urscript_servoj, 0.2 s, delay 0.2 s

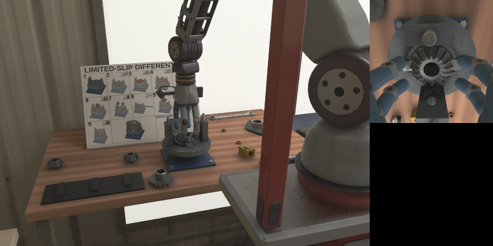R joints -24 35 116 1 29 22, 668 203 104, -1 1 -100, 100 1 -1, 68, tips 18 -42 146, 18 43 146, -18 43 147, -18 -42 146. Torso joints 515. Base. Camera -237 421 496, 90 -21 -37, -24 -97 -2
servoj([-0.4215, 0.6182, 2.0305, 0.0259, 0.4982, 0.3850])
rq_move(117)
set_thumb([0.018, -0.042, 0.146])
set_index([0.018, 0.043, 0.146])
set_middle([-0.018, 0.043, 0.147])
set_ring([-0.018, -0.042, 0.146])
set_torso([0.515])
set_base([0.000, 0.000, 0.0000])

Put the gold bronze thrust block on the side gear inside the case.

servoj([-0.4215, 0.5940, 2.0305, 0.0246, 0.5232, 0.3864])
rq_move(122)
set_thumb([0.018, -0.040, 0.146])
set_index([0.018, 0.040, 0.146])
set_middle([-0.018, 0.040, 0.147])
set_ring([-0.018, -0.040, 0.146])
